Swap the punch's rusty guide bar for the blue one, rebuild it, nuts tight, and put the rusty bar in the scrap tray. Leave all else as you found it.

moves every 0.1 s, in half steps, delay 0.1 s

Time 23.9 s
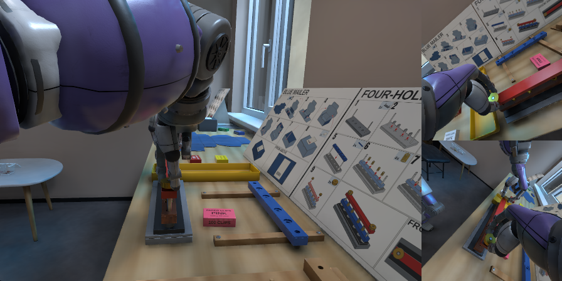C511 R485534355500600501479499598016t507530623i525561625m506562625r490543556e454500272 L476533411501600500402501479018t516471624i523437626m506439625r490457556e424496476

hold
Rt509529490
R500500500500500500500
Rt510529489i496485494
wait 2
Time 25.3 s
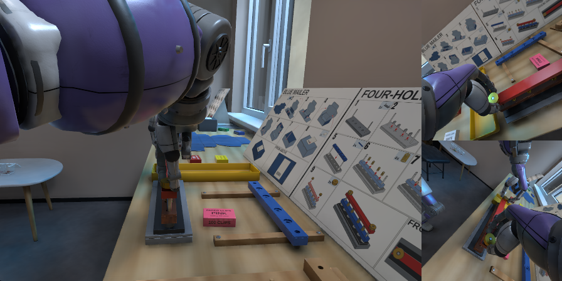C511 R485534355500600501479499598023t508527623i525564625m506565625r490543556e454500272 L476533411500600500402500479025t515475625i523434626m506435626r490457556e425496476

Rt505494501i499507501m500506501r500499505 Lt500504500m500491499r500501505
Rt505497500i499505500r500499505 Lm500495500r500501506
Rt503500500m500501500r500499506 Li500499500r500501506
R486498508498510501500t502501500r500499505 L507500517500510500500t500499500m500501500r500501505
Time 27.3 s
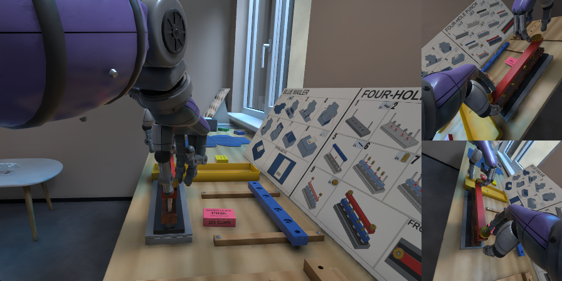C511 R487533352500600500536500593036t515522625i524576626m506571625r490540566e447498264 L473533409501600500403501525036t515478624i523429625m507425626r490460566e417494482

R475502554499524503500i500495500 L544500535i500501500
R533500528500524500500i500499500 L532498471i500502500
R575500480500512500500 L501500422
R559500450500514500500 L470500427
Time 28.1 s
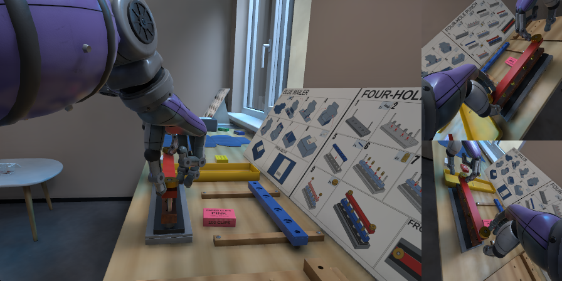C511 R483533353500600501562499579036t515523624i524575626m506573625r490540566e446499264 L474533412500600500403500525036t515478624i524427626m507425626r490460566e413492484

R491502559498524501500 L546500535
R539500518500524500500e529508532 L531500474
R568500461500514500500e495484487 L501500422
R544500433500514500500 L469498426
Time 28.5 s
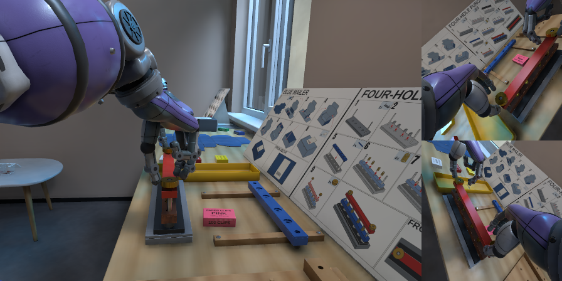C511 R486533359500600500572500570035t518521625i524571625m506571625r490540566e452502270 L480533413500600500403500524035t513479624i524429625m507428625r490460566e414492483

R499498439499526498500 L453498464t506496500
R457500491500524500500 L469500528
R438498549 L500500580
R464500572500506500500 L531500574
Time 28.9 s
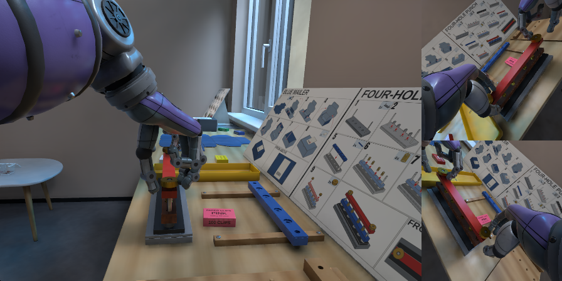C511 R483533354500600500582499558037t515522624i524575626m506573625r490540566e449501267 L474533412500600500403500525037t515478624i524427626m507425626r490460566e413493484

R506500558500510500500 L546502535m499504499e497490504
R542500507500510500500 L531500472
R556502447 L500500420
R531500427500502500500 L469498426
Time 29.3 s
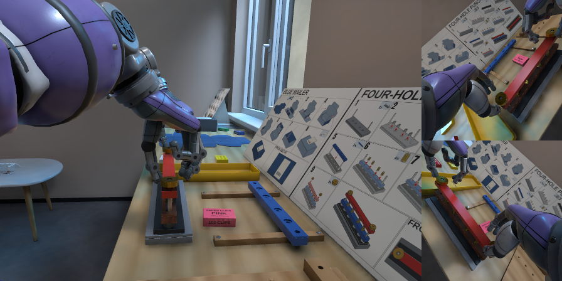C511 R487533359500600501585500553035t518521625i524571625m506571625r490540566e454503274 L480533413500600500403500524035t513479624i524429625m506429625r490460566e414492484

R493498440 L454498465t506495500
R458500498 L470500529
R444500557e531514538 L500500580
R467500574 L529500575
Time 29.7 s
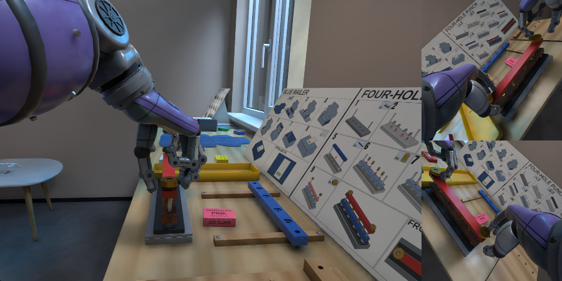C511 R484533352501600501586499552036t515522624i524575626m506571625r490540566e447500265 L473533409500600500403500525036t515478624i524429625m507425626r490460566e417494482

R506500558 L545502533
R527500513 L527500488
R521500468 L494498463e526500486
R507500458 L477498465
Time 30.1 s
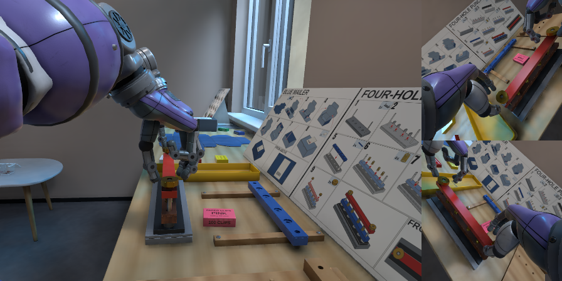C511 R485533360500600500585500552034t515522624i524571625m506571625r490540566e455503275 L479533415500600500403500524034t515478624i524429625m506429625r490460566e413493484

R499498478 L484500483
hold
hold
R500502504 L502500504
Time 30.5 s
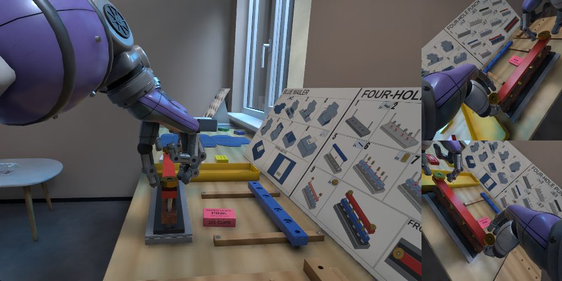C511 R485533356500600500585500553034t515522624i524571625m506571625r490540566e451501269 L477533411500600500403500524034t515478624i524429625m506429625r490460566e415493483

R498502526 L517498518
R500502538 L529498528
R523500497498500501500 L512500484
R539500441 L484500432
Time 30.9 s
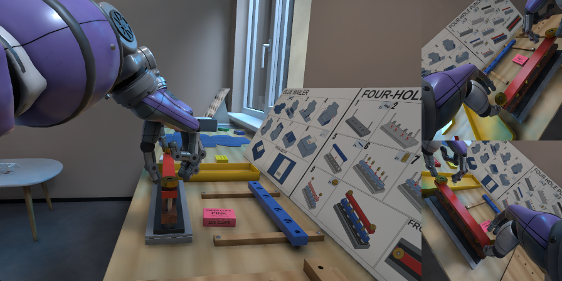C511 R485533360500600500585500553034t515522624i524571625m506571625r490540566e454503274 L480533415500600500403500524034t515478624i524429625m506429625r490460566e414492483

R516498428t498501500 L460498438t501499500
R480500454t494506499 L455500483t505495500
R451500522t499502500 L480502552t501499500
R448498569e540520549 L511500585e436474541
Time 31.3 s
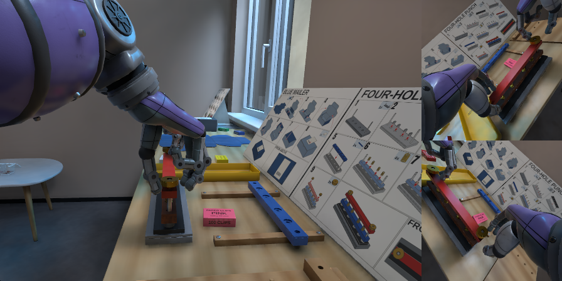C511 R486533350500600500585500552034t515522624i524571625m506571625r490540566e447500265 L473533407500600500403500525034t515477625i524429625m506429625r490460566e418494481

R480500572e549518558 L538500563
R522500541 L543500513m500502500
R550500480 L521500450
R552500431 L489500415
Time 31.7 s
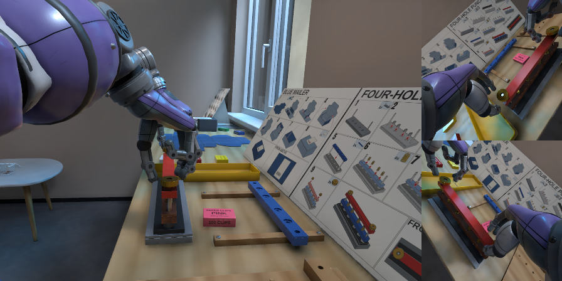C511 R486533359499600500585501553035t517522625i524571625m506571625r490540566e454502273 L480533413500600500403500524035t514478625i524429625m506429625r490460566e416492483

R516500428 L461498439
R480500459t494506499 L457498487t504495500
R451500522t499502499 L482500551
R448498569 L511500585
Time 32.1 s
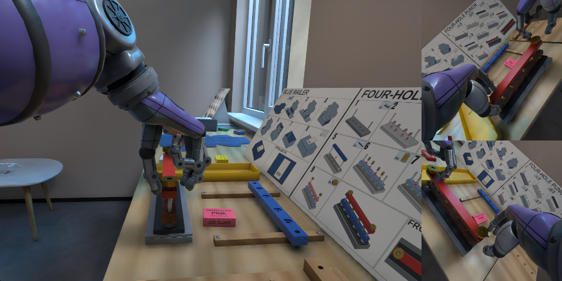C511 R486533350500600500585500552034t515523624i524571625m506571625r490540566e448500265 L473532407500600500403500524034t515478625i524429625m506429625r490460566e419494481

R479500575 L539502565e467484520
R520500541t500499500 L543502513e517494493
R549500478e494484485 L521498450
R550500432 L487500416t500501500
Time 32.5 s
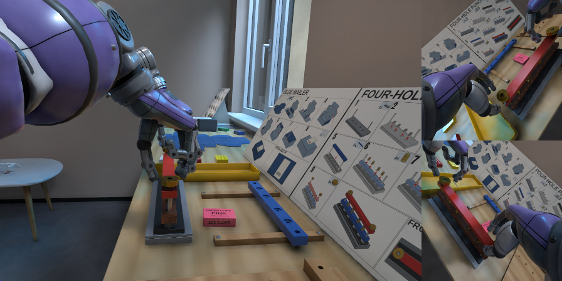C511 R486533359499600499585501553035t517522624i524571625m506571625r490540566e454503273 L480533413500600500403500524034t513478625i524429625m506429625r490460566e416492483

R515498431 L461498439
R478500459t495506500 L457500491t504495499
R451500522t499502500 L481500553
R448498569 L511500585t500499500
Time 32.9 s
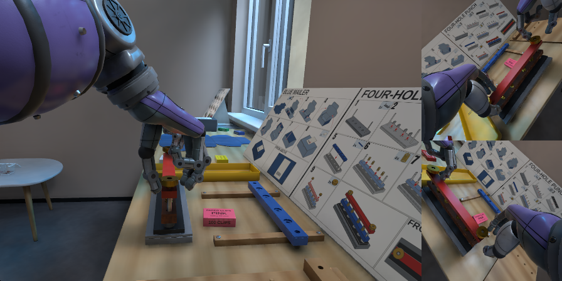C511 R485532351500600500585500552035t514523624i523575626m506571625r490540566e448500266 L473532409501600500403501525035t515477624i524429625m507425626r490460566e415493483

R481500574t501500500 L538502563
R519502544 L544500515
R549500478 L520498448
R552500431e463472443 L489500415e565512461
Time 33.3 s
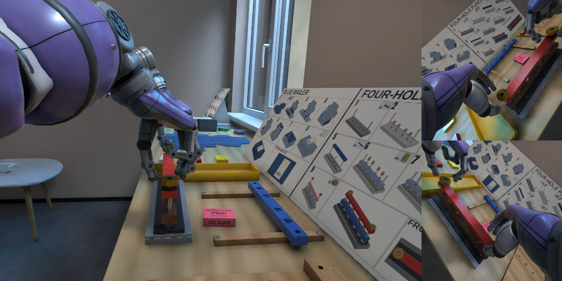C511 R486533359499600499585501553035t517522625i524571625m506571625r490540566e454503274 L480532413500600500403500524035t513478625i524429625m506429625r490460566e416493483

R515498431 L462500441
R478500459t494506499 L458498489t505495500
R450500520t498502500 L480500552t501499500
R450498568 L511500585
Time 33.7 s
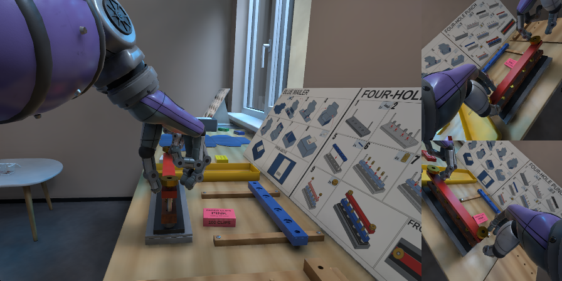C511 R485532351500600500585500552035t514523624i523574626m506571625r490540566e448500266 L473532409500600500403501525035t515477625i524429625m507426626r490460566e415493483

R481500574t501500500 L539502565
R518502542 L543502513
R549500481 L521500450
R552500431 L489500415e563512462
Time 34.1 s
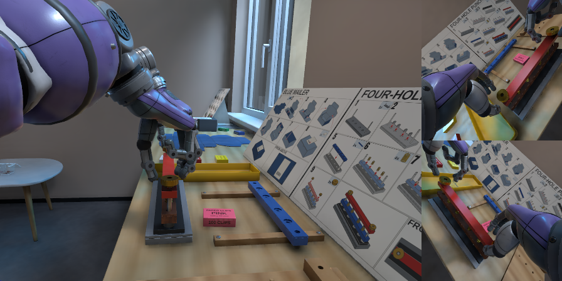C511 R485533361500600499585501553034t515523624i524571625m506571625r490540566e455503275 L480532415500600500403500524034t515478625i524429625m506429625r490460566e413492484

R516498428 L461498439
R479498457t494505499 L455498488t505495500
R451500522 L478500553
R449500570e543520550 L513500584t500499500
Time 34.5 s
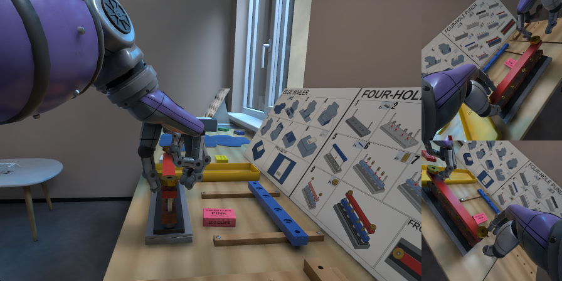C511 R485532351500600500585500552035t515522624i523574626m506571625r490540566e448501266 L473532409501600500403501525036t515478625i524429625m507425626r490460566e415493483

R481502574 L539502565
R522500541 L542502511
R549500478 L520500448
R552500431 L489500415e563512462
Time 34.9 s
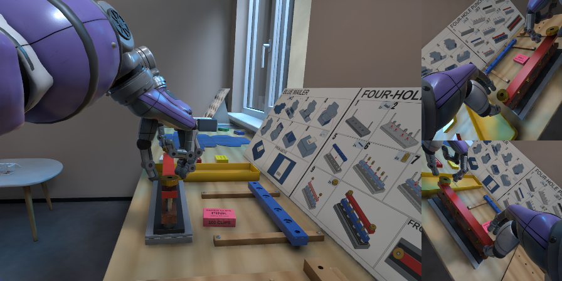C511 R485532361500600499585501553034t515522624i524571625m506571625r490540566e455503275 L480532415500600499403500524034t515477625i524429625m506429625r490460566e412492485

R515498431t498501500 L462498441
R478498459 L459498490t503496499
R451500522 L480500552
R450500568 L511500585
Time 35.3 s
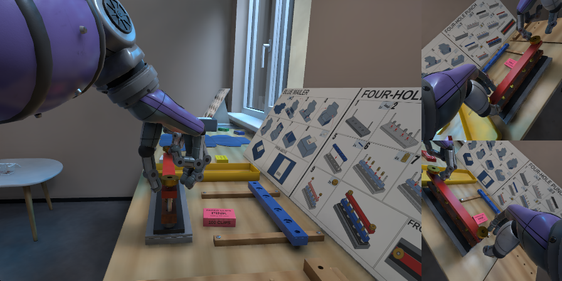C511 R485532352500600500585500552036t515522624i524575626m506571625r490540566e449500266 L473532409501600500403501524035t515477624i524429625m507425626r490460566e415492483

R482502569 L538502562t500501500
R521500539 L541502510
R549500478e495486487 L520498448
R550500432e464472445 L490500417
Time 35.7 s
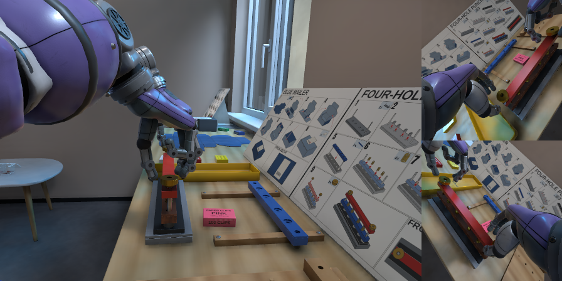C511 R485532361500600500585501553034t515522624i524571625m506571625r490540566e455504275 L480532415500600500403500524034t515478624i524429625m506429625r490460566e413492484

R517498430 L462498441
R477500462 L457500491t501495500
R449500523 L479500554t500498500e445484534
R448498569 L513500584e433474540
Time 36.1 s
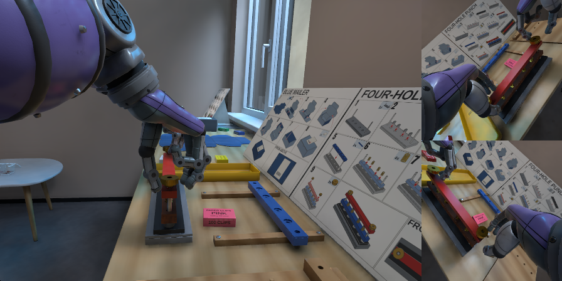C511 R486532350500600500585500552034t515522624i524572625m506571625r490540566e448499265 L473532407500600500403500525034t515478624i524429625m507428626r490460566e419494481

R483500570 L538502562
R519502540 L542502514
R528502492 L516500475
R515500460 L484500461
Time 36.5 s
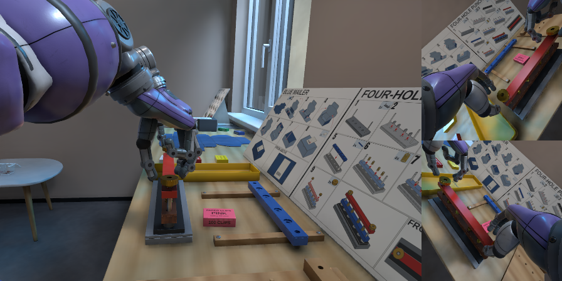C511 R485532360499600499585501552034t515522624i524571625m506571625r490540566e454503274 L479532415500600500403500524034t515477624i524429625m506429625r490460566e414492484

R503498464 L476498472
hold
L500500500
hold
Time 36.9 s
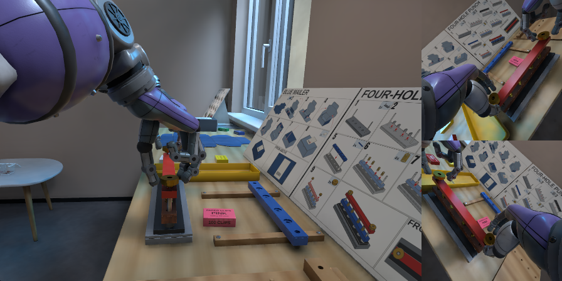C511 R485532355500600500585500553034t515522624i524571625m506571625r490540566e451502270 L476532411500600500403500524033t515477624i524429625m506429625r490460566e415492483

Rt500502500i500497500m500498500 Lt500498500i500503500m500503500
Rt500508500i500491500m500492500 Lt500492500i500508500m500509500
Rt500507500i500493500m500494500 Lt500494500i500507500m500506500
Rt500505499i499498499m500498499 Lt500495499i500502499m500502499r500500499
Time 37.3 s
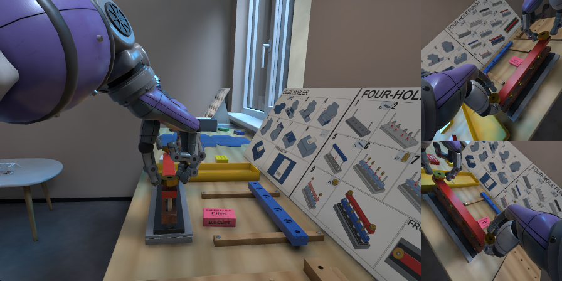C511 R485532355500600500585500553025t515526624i524566626m506567625r490540566e451502270 L476532411500600500403500524024t515473624i524434625m507434626r490460566e415492483

Rt501509498i499497499m500497499r500500497 Lt501491497i499502499m500503498r500500497
Rt501514496i499494498m500495498 Lt501486496i499505498m499505497
Rr500500497 Lr500500497
Ri499493498m500495498r500500497 Lm500505498r500500497
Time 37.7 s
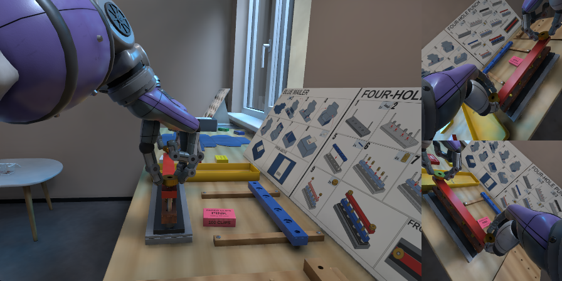C511 R485532355500600500585500553020t515529624i524565625m506564624r490540563e451502270 L476532411500600500403500524021t515471624i523436625m506435624r490459563e415492483

R500498500
R500496500r500500497 L502496499r500500497
R502492499500498500500r500501497 L500492500
R502492499500494500500 L500492500500496500500r500499497
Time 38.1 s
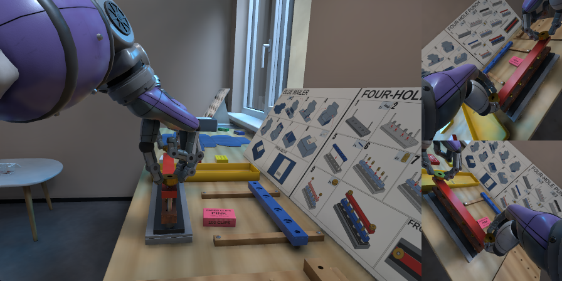C511 R485531355500600500585500553020t515529624i523565625m506564624r490540559e451501270 L476531411500600500403500524020t515471624i524436624m507435624r490459560e415492483

R500492500500492500500 L500494500500490500500
R500492500502486499500r500501498 L502492499500484500500
R501488502502480499500 L502486499500482500500i499505499m499505499r500499498
R500482500500484500500 L500482500500486500500
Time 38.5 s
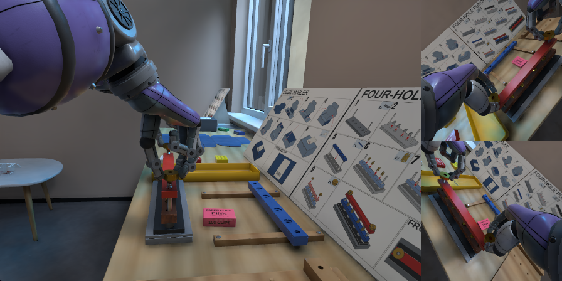C511 R485530355500600500580500560020t515529624i523565625m506564624r490542557e451500269 L476530411500600500401500516020t515471624i524436624m507435624r490458558e417492482

R501478497r500501499 L503480501500492500500
R505478484500504500500 L515480503500492500500t500488497i499506499m500507498r500499499
R513482466500512500500 L536482508500492500500
R523492445500522500500 L561492513500488500500e527492483
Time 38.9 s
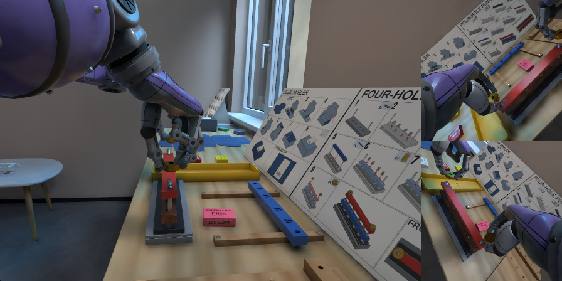C511 R487525352500600500580500561020t515529624i523565625m506564624r490543556e450497266 L480525412500600499400500508020t515471624i523435625m506435625r490457556e420491480

R530500425500530500500 L579502517500484500500e533496478
R533502414500534500500 L579522517502484499500e531508477
R535506413500534500500 L567540514502486499500e524518478
R533520421500532500500 L546568509500490500500e510530485
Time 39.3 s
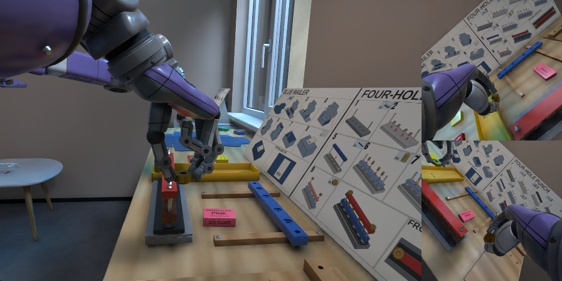C511 R494526335500600500592500540020t515529624i523565625m506564624r490543556e441494257 L496529416499600500400499497020t515471624i523436625m506435625r490457555e427492476

R528538433500528500500 L528588505
R517566452500520500500 L511598503
R510588472500512500500 L501594502
R505592488e487518498 L498570501
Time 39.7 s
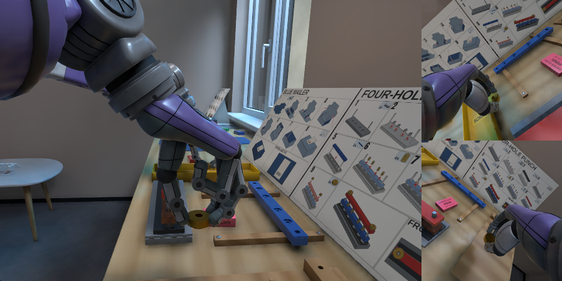C511 R498536325500600501596500526020t515529624i523565625m506564624r490543556e435493254 L499546416499600500400499495020t515471624i523436625m506435625r490457555e427498474

R501578497 L500544500
R499556498 L500528500
R498540501 L497522499
R500526500 L499510498
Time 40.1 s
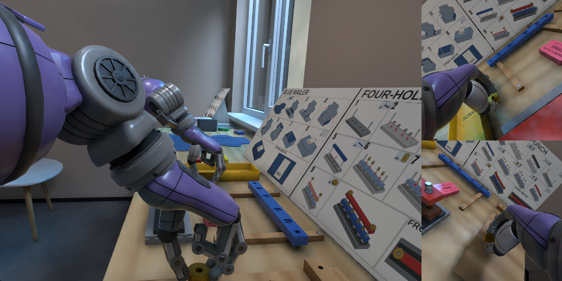C511 R499552324500600500597500526020t515529624i523565625m506564624r490543556e433498254 L499556416500600500400500495020t515471624i523436625m506435625r490457555e425504473

R500518500 L500504500
R500510500 L500502500500498500500
hold
hold
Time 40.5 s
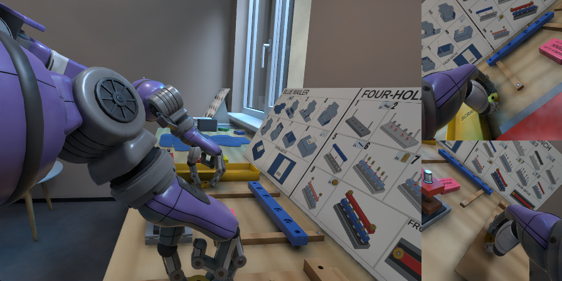C511 R499554324500600501597500526020t515529624i523565625m506564624r490543556e433499254 L499556416500600500400500494020t514471624i523436625m506435625r490457555e425504473

hold
Rt501506498i500497499m500497499 Lt501494499i500503499m500503499
Rt500499500i500499500m500499500 Lt500499500i500500501m500501500
Ri500501500m500501500 Lt500501500i500499500m500499500
Rt500499500i500502500m500502500 Lt500501500i500498500m500498500
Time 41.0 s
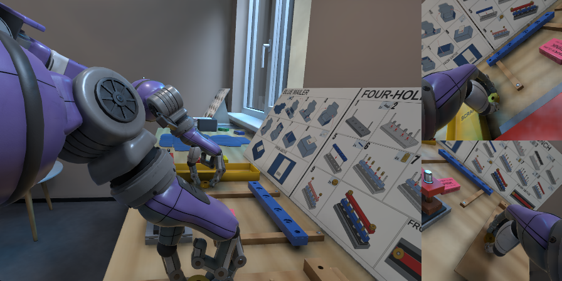C511 R499554324500600500597500526021t515528624i524565625m506564624r490543556e433499254 L499556416500600500400500494021t514472624i523436625m506435625r490457555e425504473

Rt500499500i500503500m500503500 Lt500502500i500497500m500497500
Rt500498500i500503500m500503500 Lt500502500i500497500m500497500
Rt500494500i500505500m500506500r500499504 Lt500506500i500494500m500494500r500502504
Ri500505500r500499505 Lr500503506
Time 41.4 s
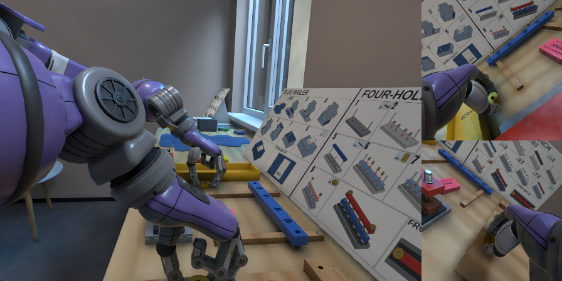C511 R499554324500600500597500526026t514527624i524568625m506567624r490543556e433499254 L499556416500600500400500494027t514474624i523433626m506432625r490457555e425504473

Rm500504501r500499505 Lt501504500i500496500r500502508
Rr500499505
Rr500499505 Lr500500504
Rr500499504
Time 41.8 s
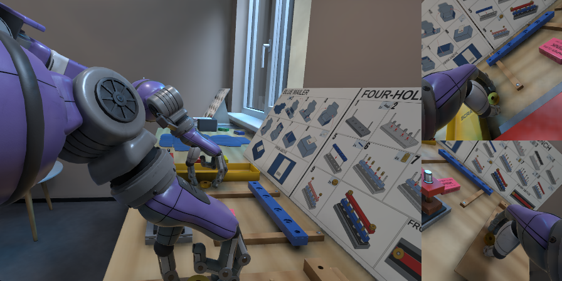C511 R499554324500600500597500526036t514521624i524573625m506573625r490541563e433499254 L499556416500600500400500494037t515479624i523427626m506427625r490460564e425504473

R500492500 L500492500r500500502
R500480500 L500480500
R500456500 L500456500e507474505
R500428500 L500428500
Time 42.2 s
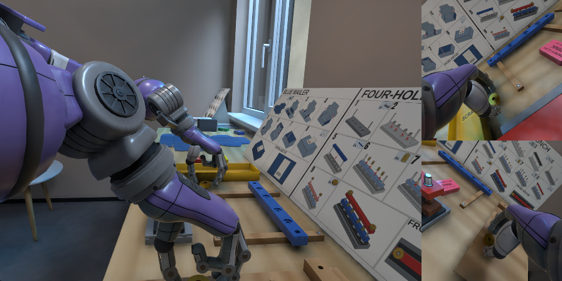C511 R498551324500600500597500526037t514521624i524573625m506573625r490540566e433497254 L499553416500600500400500494037t515479624i523427626m506427625r490460566e426502473

R498406505 L498408501
R495398512 L493404499
R488412529498502501500t501502500m500499500 L482412496500498500500t500499500i500501500m500501500
R480444552498506501500t501506499i500497500m500496499r500500499e547500529 L468430492500496500500e504466507
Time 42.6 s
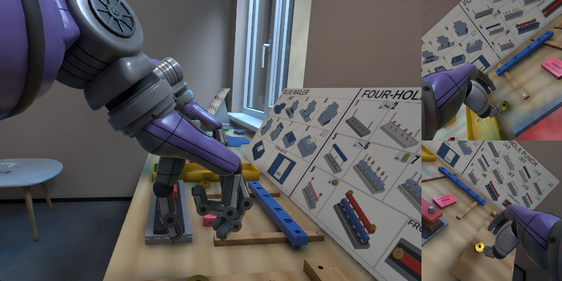C511 R498534325500600501597500526037t514521624i524573625m506573625r490540566e435493254 L499537416500600500400500494037t515479624i523427626m506427625r490460566e427496475

R470472575500508500500t501502500i500499500m500499500r500500501 L451456490501494502500e498476508
R465490591500508500500t500499500m500501500 L432480487501492502500e491490509
R462500598500508500500t500497501r500500501 L424496484500490500500e489500508
R462504595500508500500 L426506485500490500500e491504505
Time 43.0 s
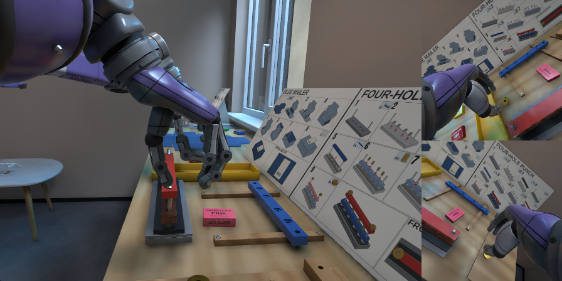C511 R492526339500600500598500521032t515524624i524571625m506571625r490540566e447496263 L489526414500600500401500490035t515478624i523428625m506428625r490460566e426491476

R472508571500506500500 L446512488
R484518542 L468518492499496503500
R493520517500502500500 L488516495
L496508497
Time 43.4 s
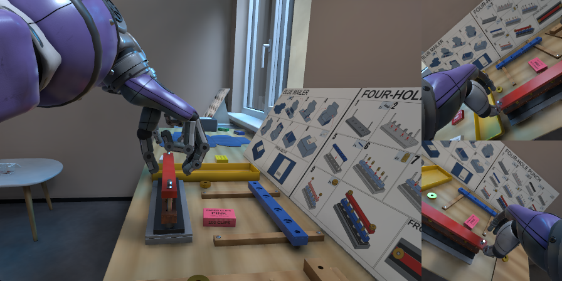C511 R485529355500600500599500516035t515522624i524572625m506572625r490540567e458502278 L476529411500600500401500484035t515478624i523428625m506428625r490460566e424493477

R498502501 L499502498
hold
hold
R500516500 L500510500
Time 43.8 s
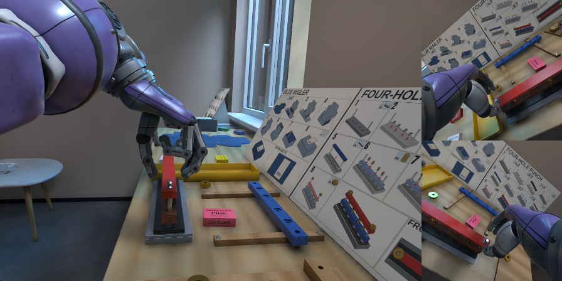C511 R485530355500600500599499516035t515522624i524572625m506572625r490540567e458503278 L476529411500600500401500484035t515478624i523428625m506428625r490460566e424493477

R500532500 L500520500
R500536500 L500526500
R499530498 L500528500
R500518500 L500524500
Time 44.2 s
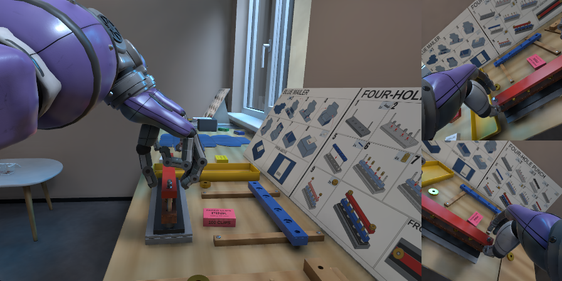C511 R485535355500600500599500516035t515522624i524572625m506572625r490540567e456506277 L476534411500600500401500484035t515478624i523428625m506428625r490460566e423496477

R500506500 L500518500502500499500
L500510500
L500504500
hold
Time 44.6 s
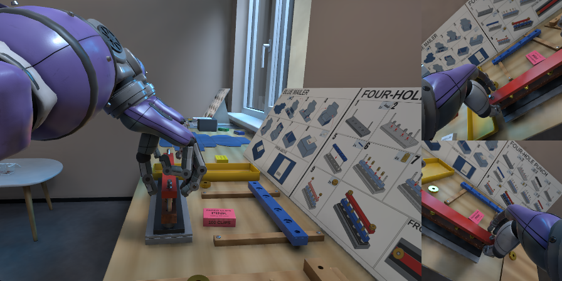C511 R485537355500600500599500516035t515522624i524572625m506572625r490540567e455506277 L476537411500600500401500484035t515478624i523428625m506428625r490460566e423497477

Rt500506500i500495500m500495500 Lt500495500i500506500m500506500
Rt500512500i500489500m500489500 Lt500489500i500511500m500511500
Ri500489500m500488500 Lt500489500i500511500m500511500
Rt500507498i499497499m500497499r500500499 Lt500494499i500504499m500503499r500500499
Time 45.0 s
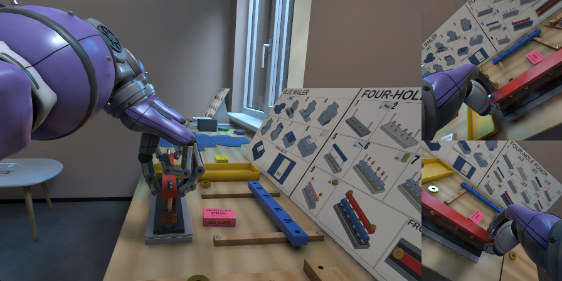C511 R485537355501600500599499516021t515529625i524564626m506565626r490540567e455506277 L476537411500600500401500484021t515472625i524436626m506436626r490460566e423497477

Rt502516495i499494498m500495497r500500497 Lt501486495i499506497m500506496r500500497
Rt503526490i498490496m499490495 Lt502476490i498511495m500510494
Rt503526490i498488496m499488495r500500497 Lt503475490i498512496m499512495r500500497
Rt503526490i498486495m499486494r500500497 L500498500t503475491i498514496m499513495r500500497
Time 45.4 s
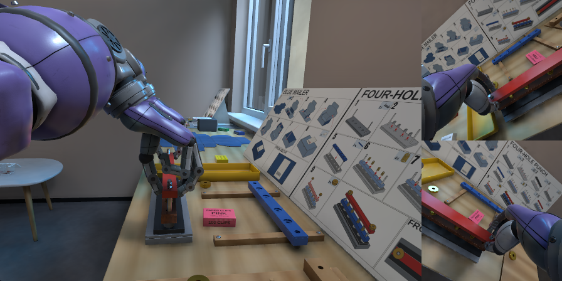C511 R485537355500600500599500516018t515532624i523565625m506565625r490540563e455506277 L476537411500600500401500484018t515469623i523436625m506436625r490459563e423497477

R500496500r500500497 L500496500
R500494500r500500497 L500492500r500500497
R500490500r500500497 L500490500
R500484500 L500486500r500499497
